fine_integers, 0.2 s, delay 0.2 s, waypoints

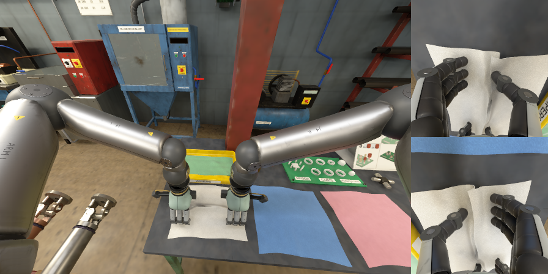R 396 -75 7, -4 1 -100, -100 -2 4, 38, tips 0 -29 145, 23 26 147, 0 27 147, -23 27 147. L 380 118 7, -4 0 -100, 100 3 -4, 38, tips 0 29 145, 23 -27 146, 0 -27 147, -23 -28 146. Base. Head 6 37. Camera 141 9 562, 79 8 -61, 10 -100 0
39571,-7520,707,22322,-21793,-477,3836,0,-2925,14491,2303,2587,14667,0,2681,14653,-2303,2688,14654,38023,11758,714,-21760,-22326,457,3802,0,2897,14506,2303,-2749,14636,0,-2675,14682,-2303,-2754,14642,0,0,0,983,6505

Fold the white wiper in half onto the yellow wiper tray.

40122,-7497,454,22435,-21916,-103,2060,0,-1659,14278,2303,1544,14600,0,1699,14588,-2303,1705,14589,38675,11724,498,-21922,-22492,50,2123,0,1675,14325,2303,-1914,14545,0,-1751,14593,-2303,-1919,14551,-1,-39,4,964,6563
